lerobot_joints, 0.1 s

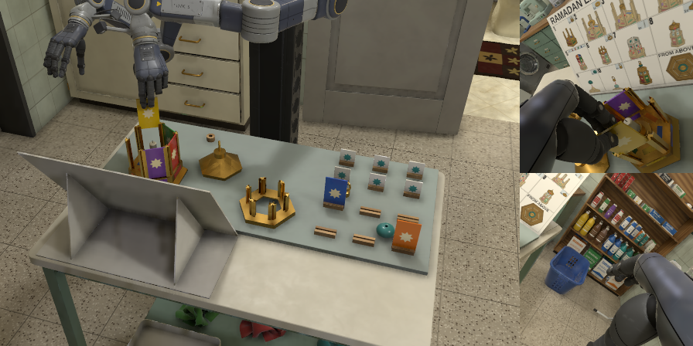R joints 96 32 -45 113 66 -79 -29, 421 -432 1003, 42 5 -90, 90 9 43, 96, tips 15 -12 123, 21 106 124, 4 106 125, -13 107 122, -28 104 102. L joints -21 97 -91 55 56 -106 106, 541 -114 1044, 8 2 -100, -80 -60 -8, 0, tips 15 -41 124, 24 -52 126, 6 -52 125, -10 -43 56, -22 -42 51. Torso joints 569. Base. Camera 1598 583 1813, -73 -27 -63, -35 94 1
{"right_j1.pos": 95.8, "right_j2.pos": 32.0, "right_j3.pos": -44.6, "right_j4.pos": 112.9, "right_j5.pos": 65.8, "right_j6.pos": -79.3, "right_j7.pos": -28.7, "right_grip.pos": 100, "right_thumb_x.pos": 15.0, "right_thumb_y.pos": -12.0, "right_thumb_z.pos": 123.1, "right_index_x.pos": 21.1, "right_index_y.pos": 105.6, "right_index_z.pos": 124.2, "right_middle_x.pos": 4.0, "right_middle_y.pos": 106.3, "right_middle_z.pos": 125.3, "right_ring_x.pos": -12.5, "right_ring_y.pos": 106.7, "right_ring_z.pos": 121.6, "right_little_x.pos": -28.1, "right_little_y.pos": 104.4, "right_little_z.pos": 102.2, "left_j1.pos": -20.7, "left_j2.pos": 97.2, "left_j3.pos": -91.1, "left_j4.pos": 54.7, "left_j5.pos": 56.1, "left_j6.pos": -105.5, "left_j7.pos": 105.9, "left_grip.pos": 0, "left_thumb_x.pos": 15.1, "left_thumb_y.pos": -40.9, "left_thumb_z.pos": 123.9, "left_index_x.pos": 24.3, "left_index_y.pos": -51.5, "left_index_z.pos": 125.8, "left_middle_x.pos": 6.3, "left_middle_y.pos": -52.1, "left_middle_z.pos": 125.3, "left_ring_x.pos": -10.3, "left_ring_y.pos": -43.2, "left_ring_z.pos": 56.1, "left_little_x.pos": -22.0, "left_little_y.pos": -41.9, "left_little_z.pos": 50.9, "t1.pos": 569.5, "forward.pos": 0.0, "left.pos": 0.0, "turn_left.pos": 0.0}

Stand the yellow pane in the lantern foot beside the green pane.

{"right_j1.pos": 95.8, "right_j2.pos": 32.0, "right_j3.pos": -44.6, "right_j4.pos": 112.8, "right_j5.pos": 65.8, "right_j6.pos": -79.3, "right_j7.pos": -28.7, "right_grip.pos": 100, "right_thumb_x.pos": 14.9, "right_thumb_y.pos": -12.0, "right_thumb_z.pos": 123.1, "right_index_x.pos": 21.1, "right_index_y.pos": 105.6, "right_index_z.pos": 124.3, "right_middle_x.pos": 3.9, "right_middle_y.pos": 106.3, "right_middle_z.pos": 125.3, "right_ring_x.pos": -12.6, "right_ring_y.pos": 106.7, "right_ring_z.pos": 121.6, "right_little_x.pos": -28.2, "right_little_y.pos": 104.3, "right_little_z.pos": 102.2, "left_j1.pos": -20.8, "left_j2.pos": 97.0, "left_j3.pos": -91.2, "left_j4.pos": 54.4, "left_j5.pos": 56.1, "left_j6.pos": -105.4, "left_j7.pos": 105.8, "left_grip.pos": 0, "left_thumb_x.pos": 24.0, "left_thumb_y.pos": -87.8, "left_thumb_z.pos": 90.9, "left_index_x.pos": 15.5, "left_index_y.pos": -25.0, "left_index_z.pos": 110.8, "left_middle_x.pos": 3.7, "left_middle_y.pos": -27.1, "left_middle_z.pos": 108.1, "left_ring_x.pos": -10.7, "left_ring_y.pos": -42.7, "left_ring_z.pos": 55.8, "left_little_x.pos": -21.6, "left_little_y.pos": -41.9, "left_little_z.pos": 50.8, "t1.pos": 569.5, "forward.pos": -0.2, "left.pos": 0.2, "turn_left.pos": 0.0}
